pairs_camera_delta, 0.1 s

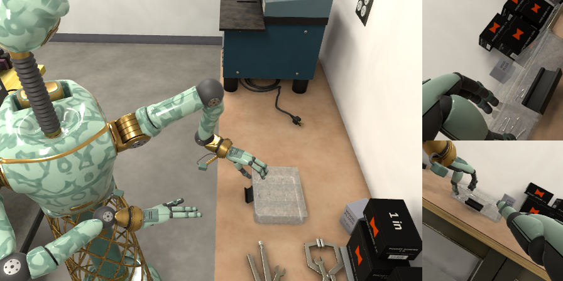R -107 221 975, 37 39 85, 93 -25 -28, 24, tips 47 87 63, 22 118 84, 4 129 86. L 138 109 1075, 55 69 47, -73 11 68, 40, tips 13 -13 104, 18 -66 106, 3 -65 105. Camera 856, 0 -73 -68

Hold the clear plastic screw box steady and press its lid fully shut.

R: position x=+2 y=+1 z=+1 grip=+1 thumb thumb_x=+0 thumb_y=+0 thumb_z=+0 index index_x=+0 index_y=+2 index_z=-3 middle middle_x=+0 middle_y=+0 middle_z=+0 | L: position x=+2 y=+2 z=+3 rotation rx=+0.3 ry=-0.4 rz=+0.4 grip=-3 thumb thumb_x=-1 thumb_y=-1 thumb_z=+0 index index_x=+0 index_y=+3 index_z=+0 middle middle_x=+0 middle_y=+1 middle_z=+0
